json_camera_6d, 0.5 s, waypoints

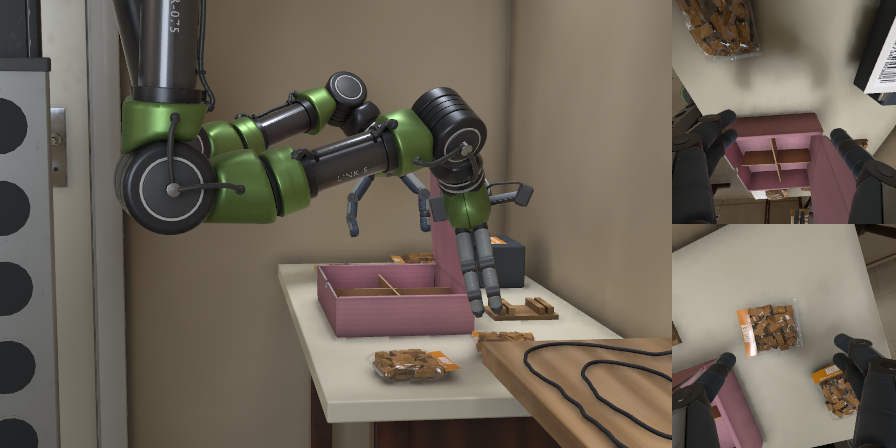R 194 85 1342, 23 96 16, -14 20 -97, 108, tips 0 -63 146, 12 62 147, -12 62 147. L 91 2 1757, 5 99 -14, 100 -5 -3, 104, tips 0 61 146, 12 -60 147, -12 -60 147. Base. Camera 366, 1 -99 -14
{"right": {"position": [0.194, 0.085, 1.342], "rotation": [0.963, -0.202, -0.179, -0.139, 0.198, -0.970], "gripper": 0.108, "thumb": [0.000, -0.063, 0.146], "index": [0.012, 0.062, 0.147], "middle": [-0.012, 0.062, 0.147]}, "left": {"position": [0.091, 0.002, 1.757], "rotation": [0.038, 0.139, 0.990, 0.998, -0.054, -0.030], "gripper": 0.104, "thumb": [0.000, 0.061, 0.146], "index": [0.012, -0.060, 0.147], "middle": [-0.012, -0.060, 0.147]}, "base": [0.000, 0.000, 0.000]}

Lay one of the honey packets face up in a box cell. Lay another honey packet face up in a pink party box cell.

{"right": {"position": [0.225, 0.093, 1.351], "rotation": [0.970, -0.230, -0.074, -0.042, 0.140, -0.989], "gripper": 0.108, "thumb": [0.000, -0.063, 0.146], "index": [0.012, 0.062, 0.147], "middle": [-0.012, 0.062, 0.147]}, "left": {"position": [0.125, -0.004, 1.890], "rotation": [-0.016, -0.207, 0.978, 0.999, 0.028, 0.022], "gripper": 0.108, "thumb": [0.000, 0.063, 0.146], "index": [0.012, -0.062, 0.147], "middle": [-0.012, -0.062, 0.147]}, "base": [0.000, 0.000, 0.000]}
